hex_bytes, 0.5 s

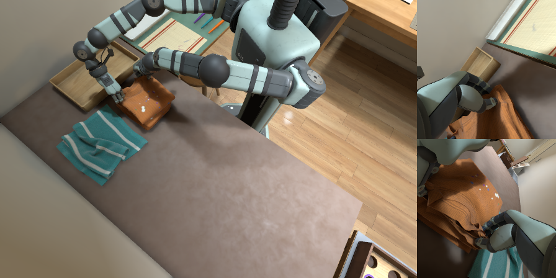R -329 760 488, -4 100 1, 69 4 -72, 13, tips 12 26 105, 18 51 106, 3 52 105, -11 52 102. L -231 764 599, -2 100 2, 78 3 -63, 12, tips 13 -28 104, 17 -52 105, 3 -52 106, -11 -52 102. Base. Camera 1616, 6 93 37, 100 -7 0

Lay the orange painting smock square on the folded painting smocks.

7FB7E77E0800800800C3E8067D880180183F7FF8018398047FF8378008027E77E1800800800A6C7FB8657FA8017C380A7FF7C28028007B8800800800800
